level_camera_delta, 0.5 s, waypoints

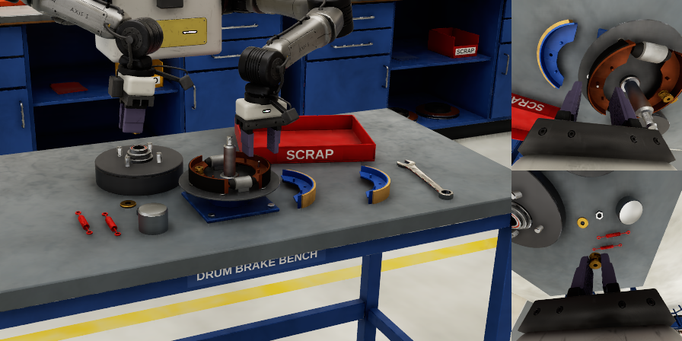R -238 493 1514, -13 99 -6, 40 0 -92, 17. L 18 564 1594, 0 100 0, -91 0 -41, 46. Base. Camera 682, 1 36 93, 100 -1 0

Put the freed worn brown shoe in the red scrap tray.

R500500500500500500483 L501537503 B500500500
